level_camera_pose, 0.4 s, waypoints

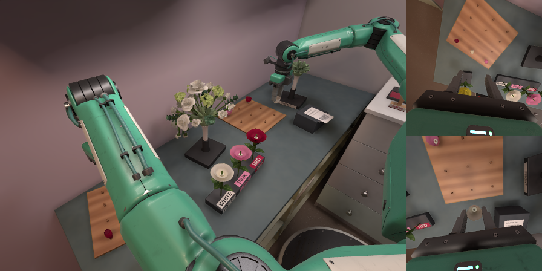R 326 517 863, 0 100 1, 71 0 71, 35. L -204 403 339, 0 100 1, 61 -1 79, 53. Base. Camera 687, -2 65 76, 100 3 0
R582629466500600501571500571035 L449601335500600501561499579053 B500500500

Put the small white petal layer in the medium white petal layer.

R564617434500600501569500573031
